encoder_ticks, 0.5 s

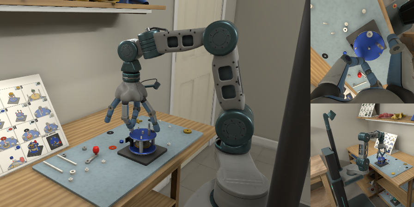R joints 60 -77 7 101 0 72 -88, 481 -42 122, 0 0 -100, -25 97 0, 0, tips 0 -9 156, 98 0 155, 0 8 156, -98 0 156. Torso joints 522. Base. Camera -105 641 507, 55 -77 -32, -81 -58 2
2727,1177,2129,3199,2052,2862,1047,0,0,-9,156,98,0,155,0,8,156,-98,0,156,522,0,0,2048

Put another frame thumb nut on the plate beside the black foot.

2728,1175,2132,3205,2052,2853,1047,0,0,2,150,98,0,155,0,-10,144,-98,0,156,522,0,0,2048
